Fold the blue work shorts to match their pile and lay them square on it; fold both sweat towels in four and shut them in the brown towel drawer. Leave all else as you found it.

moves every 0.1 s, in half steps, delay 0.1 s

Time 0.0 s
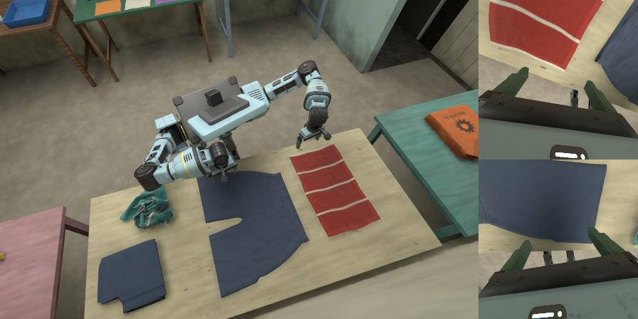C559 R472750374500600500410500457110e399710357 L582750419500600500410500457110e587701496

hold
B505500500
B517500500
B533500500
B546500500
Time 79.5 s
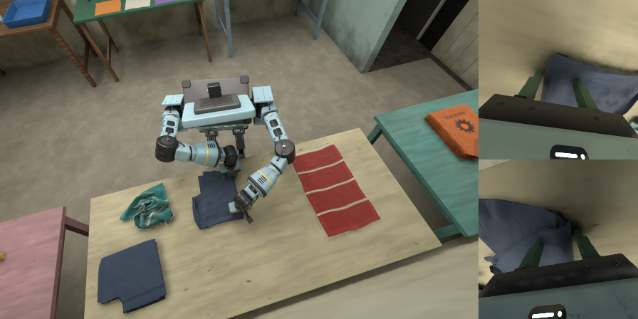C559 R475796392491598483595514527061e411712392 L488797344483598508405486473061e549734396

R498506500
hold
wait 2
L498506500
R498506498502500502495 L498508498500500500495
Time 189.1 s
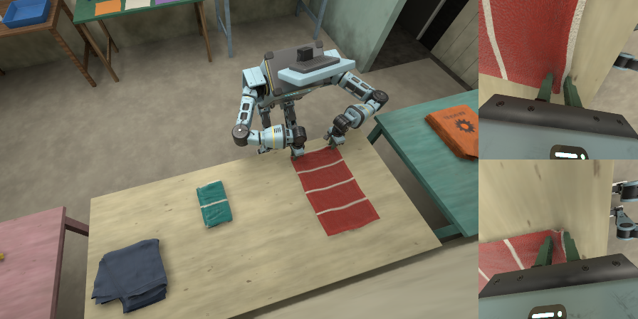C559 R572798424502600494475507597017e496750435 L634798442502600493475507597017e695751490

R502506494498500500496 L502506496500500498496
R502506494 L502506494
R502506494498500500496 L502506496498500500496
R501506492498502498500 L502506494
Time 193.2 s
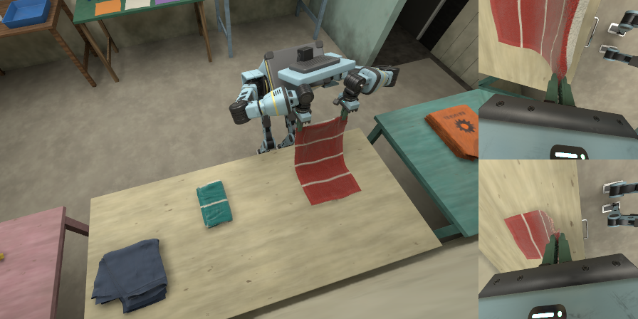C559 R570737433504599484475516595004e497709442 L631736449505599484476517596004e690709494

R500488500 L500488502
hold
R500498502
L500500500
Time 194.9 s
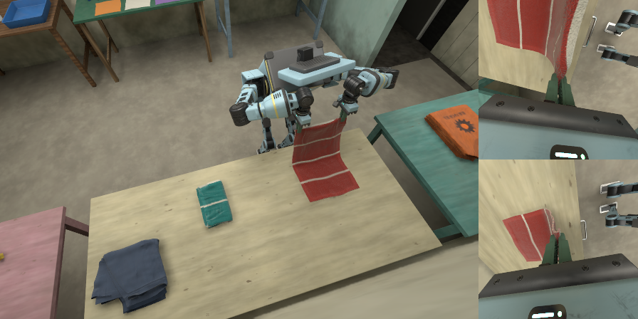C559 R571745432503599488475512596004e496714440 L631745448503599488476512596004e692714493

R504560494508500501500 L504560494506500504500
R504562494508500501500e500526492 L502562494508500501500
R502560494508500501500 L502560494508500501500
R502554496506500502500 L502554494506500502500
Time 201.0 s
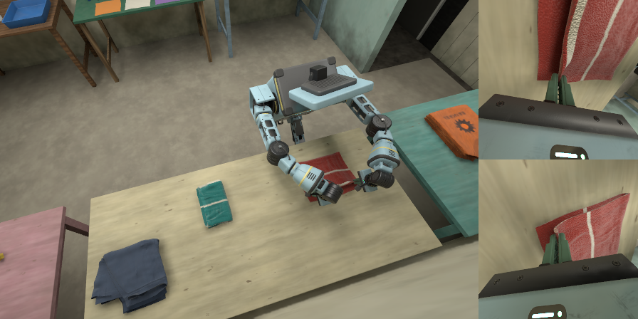C559 R590790364490593536477462590004e540737397 L650790380490592537477462589004e674739434

hold
R500500500500500500520 L500500498500500498520
hold
hold
hold
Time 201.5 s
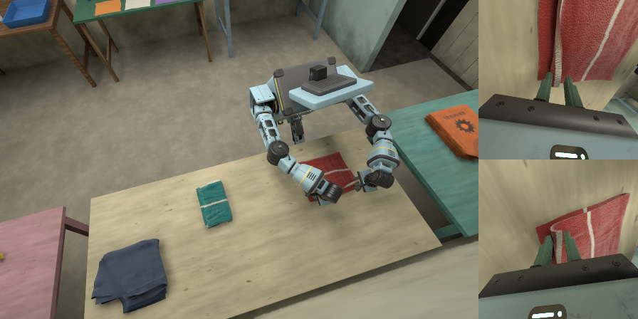C559 R590790364490593536477462590024e540737397 L650790379491593537476462589024e674739434

hold
R500500498498500498500 L500500498498502500500
R500502494496500498500 L502500496496502500500
R501502490494500498503 L503502490494500498503
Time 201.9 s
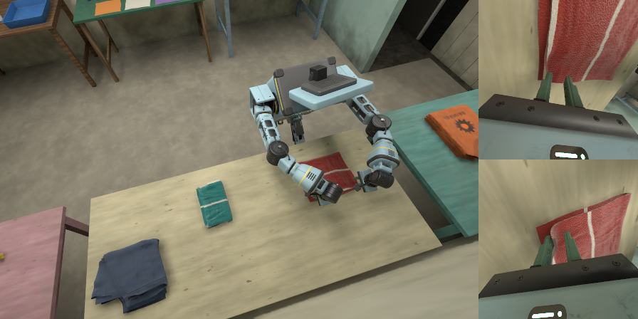C559 R590790363491593535476463590024e540737397 L650790379491593536477463590024e674739434

R505504486492500497500 L505504484490500497500
R506504474486500497500 L504504474486500495500
R508504463482500495500 L508504463482500495500
R511504459480500495500 L509504457480500495500
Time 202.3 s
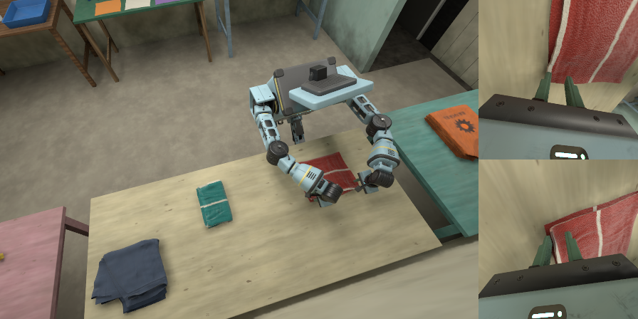C559 R591791358494596526476473593027e540736397 L652791374494596526476473593027e674738434

R511504459480500495504 L511504459480500495504
R508502467482500495500 L508502469482500495500
R505500480484500495503 L505500482484500495503e519486509
R501492492488500497500 L501492490486500497500
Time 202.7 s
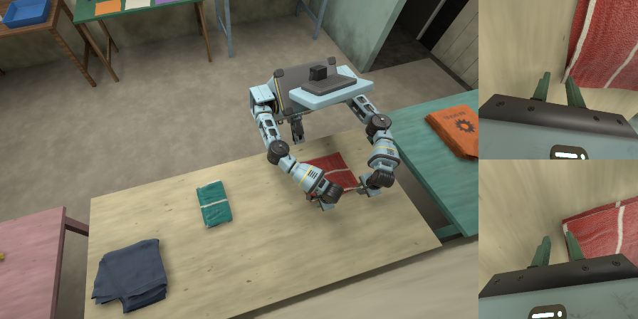C559 R593791351497599514475486596034e540736397 L654791367497599514475486596034e673738434

R500482498490500499503 L500482496490500499503
R500472500492500499500 L500472500494500498500
R500462500494500498503 L500462502494500498503
R498454502496500498500 L500454504494500498500
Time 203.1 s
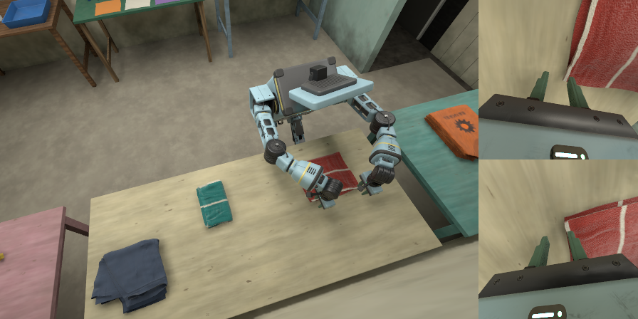C559 R593787351498600507475493596040e536733397 L654787366499600507475493597040e677734436

R498448504494500498503 L498446504494500498503
R498442506494500498500 L498442506494500500500
R499440508496500498500 L499442508496500500500
R499446508496500498500 L499448508496500498500
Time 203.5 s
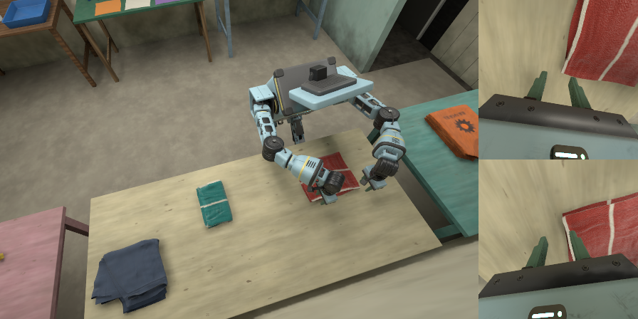C559 R592773352500600502475498597043e532725398 L653773368500600502475498597043e681727438

R498456506496500498500 L496456506496500498500e505470510
R498472506 L498470506
R498482504 L500482504
L500494502
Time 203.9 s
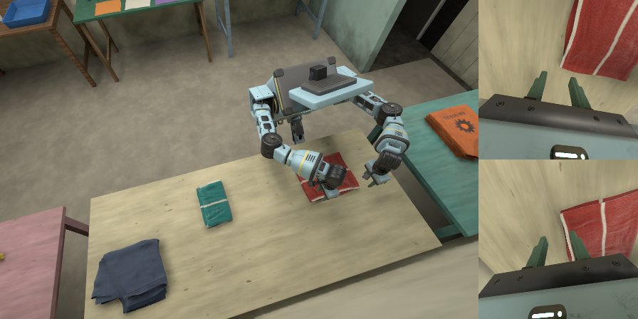C559 R592766353501600500475500597043e531721398 L653766369500600500475500597043e681723439

hold
R500500500
hold
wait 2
R500500508498496500500 L500500500498498500500
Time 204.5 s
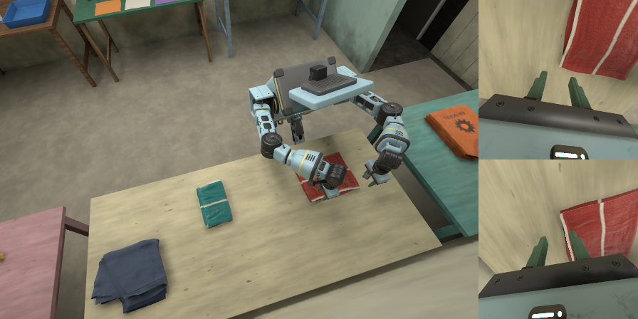C559 R592766353501600500475500597043e531721398 L653766369500600500475500597043e681723439

R501502518498492500500 L500502504498492500500
R500504536500486500500e476492501 L502502508500484500500
R501504552500478500500 L503504510500478500500
R504506568498470500500 L503506514500472500500
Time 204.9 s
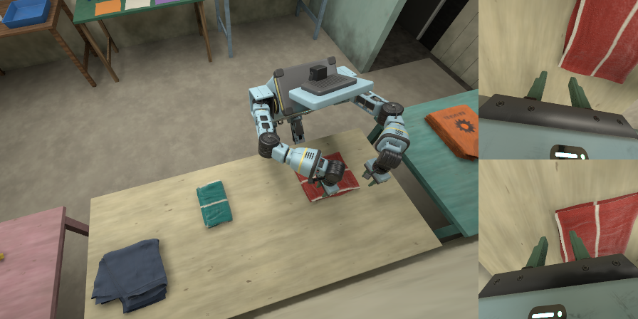C559 R592767360500600499464501593043e526720399 L653767370500600500465500594043e683723440

R507506580498466500500 L503506518500466500500
R509508584500464502500 L503508518500464500500
R511508581500464502500 L505508518500464500500
R513508577500464500500 L505508518500464500500e519494513
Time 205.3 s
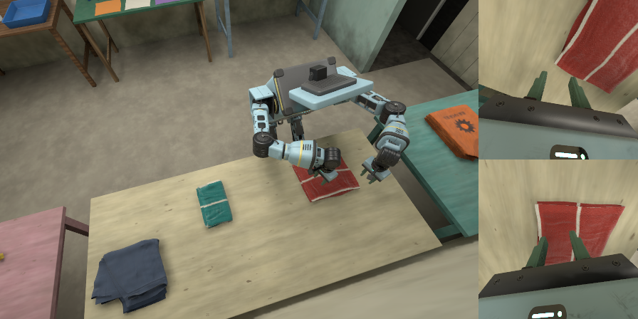C559 R594768376500600498444502583043e521719399 L654768374501600500444500583043e687723442

R517508575500464500500 L505506518498464500500
R521506573500464500500e506492502 L503504516498464500500
R522506569498464500500 L503506516500462502500
R526508563498464500500 L503508516500462502500
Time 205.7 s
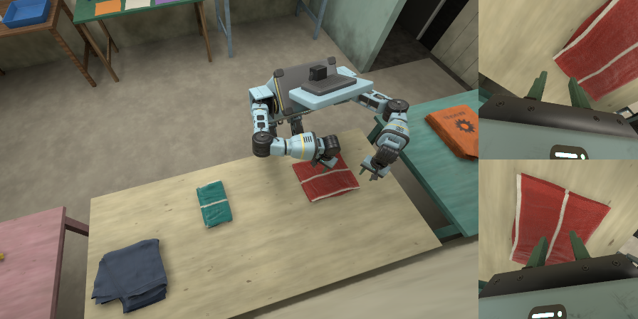C559 R597770392501600497424503565043e521719399 L655769378501600499424501565043e691722445

R530508558500464502503 L503508518500464500503
R531506554500464502500 L505506516500464502500
R533506552500464504500 L503506516500464502500
R535506550498464504500 L503506516500464504500
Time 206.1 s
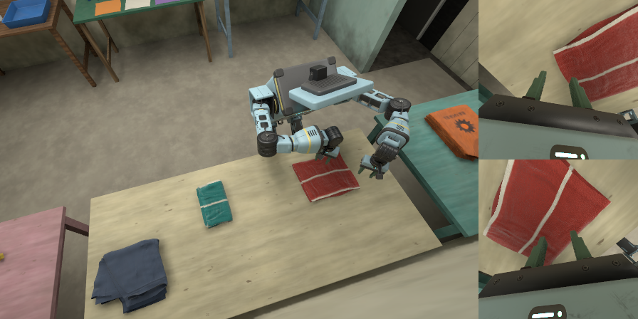C559 R604772406500600496408501538046e529719399 L655771382499600500407500538046e695723447

R537506550498464504500 L503506516500464504500
R539506550498464504500 L503506516500464504500e517496515
R541508550498464504500e555494509 L503508516500464504500e515494515
R543506547498464504500 L503506516500464504500
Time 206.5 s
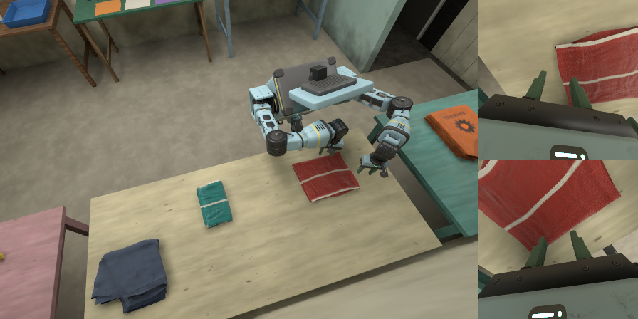C559 R613773417498600494401499511046e540718400 L656772385496600499401497511046e699723450

R541504544500466504500 L503506514498466504500
R526504528500478502500e536518504 L500504508500480502500
Re514530495
R498500500500500500500e505538492 L498500500
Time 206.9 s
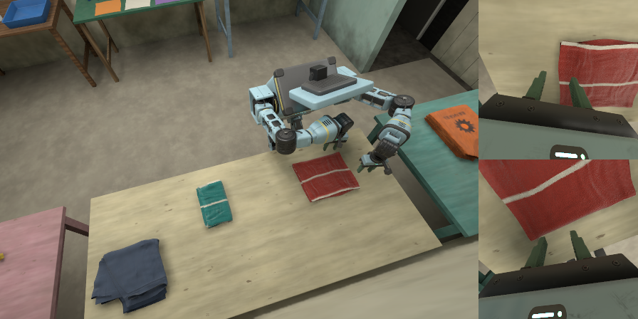C559 R619774423497600493400497495046e548721401 L656773387495600499400495495046e701723452

R510502507500492502500e518518501 L500502504500492500500
R532504526498478504500e541498513 L503504510498478502500
R547504539498468504500e560494522 L505506514498468504500
R553504541498464504500 L503506516500464504500
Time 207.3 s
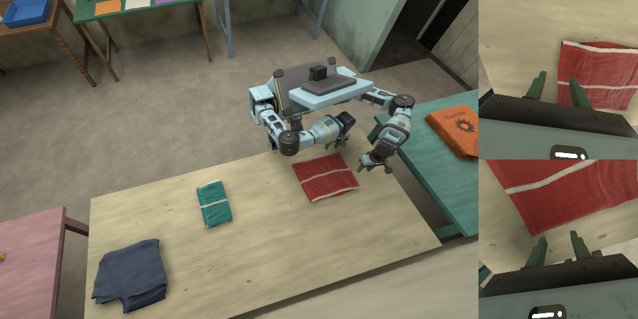C559 R624774428496600492402494481046e556723404 L656774389494600497402493481046e703723454

R550504535498466504500 L503506514500466504500
R544504527498472502500 L501504510500472502500
R533504520500478502500 L502502508500478502500
R523502513500486502500 L500502504500486502500
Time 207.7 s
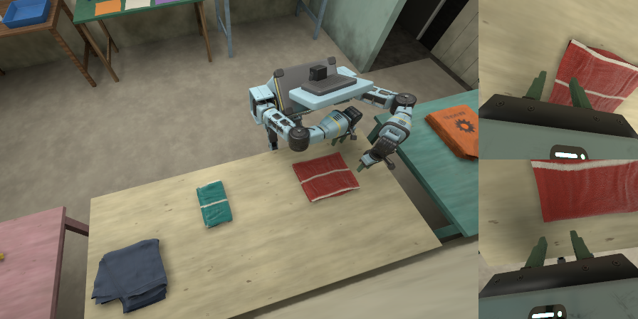C559 R633775434495599490408492462046e565723408 L657775391493600496408492462046e705724455

R512500505500494500500 L500502502500492502500
R504500502 L500500502500498500500
hold
R500500500500500500500
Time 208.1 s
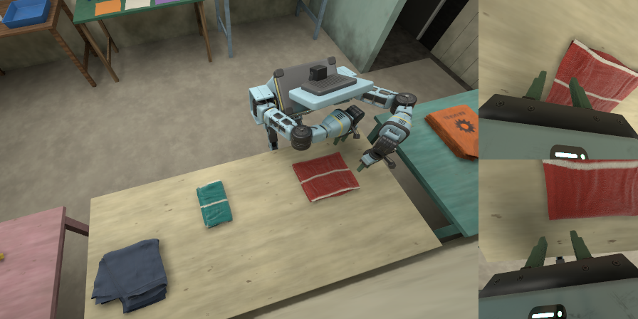C559 R635775435495599490410491457046e568724410 L657775392492600496410491457046e706724456

hold
B500502497
B502508489
B504516478
B506524467
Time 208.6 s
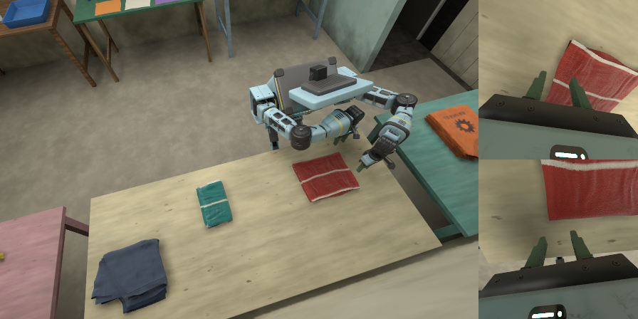C559 R635775433495599490409491460046e568724410 L656775389492600496409491460046e707724452

B507528461
B508529460
B508528462
B506523468
